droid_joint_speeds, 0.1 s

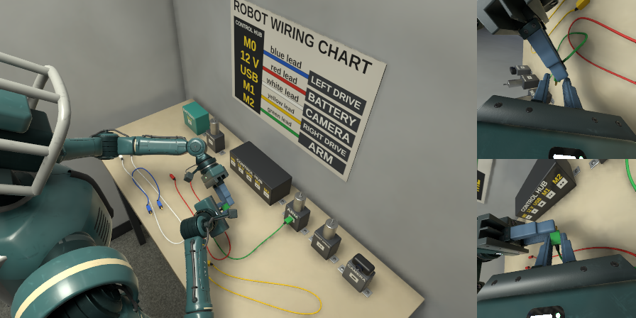R joints 22 21 -54 112 2 -59 -101, 474 6 101, 72 40 -57, 0 -82 -58, 17. L joints 46 29 -57 81 99 -59 27, 498 13 104, 0 -81 -58, -1 58 -81, 26. Torso joints 495. Base. Camera 123 -541 954, 43 57 -70, 80 -61 0

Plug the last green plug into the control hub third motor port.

[0.00, 0.00, 0.00, 0.00, 0.00, 0.01, 0.00, 1.00, 0.14, 0.27, 0.03, 0.19, -0.02, -0.23, 0.17, 0.77, 0.000, 0.000, 0.000, 0.00]
